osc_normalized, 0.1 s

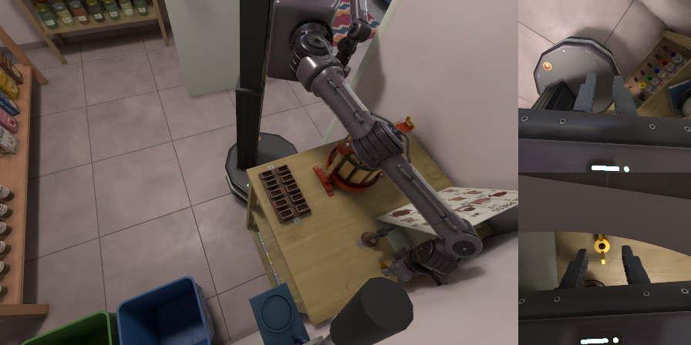R 459 -665 812, 0 -1 -100, -74 -67 0, 43. L 279 212 774, 0 0 -100, 86 -50 0, 22. Base. Camera -8 -835 1618, -1 48 -87, 99 14 6

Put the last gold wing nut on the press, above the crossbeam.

[0.008, 0.003, -0.026, 0.000, 0.000, 0.000, 0.21, 0.000, 0.000, 0.000, 0.000, 0.000, 0.000, 0.60, 0.000, 0.000, 0.000]
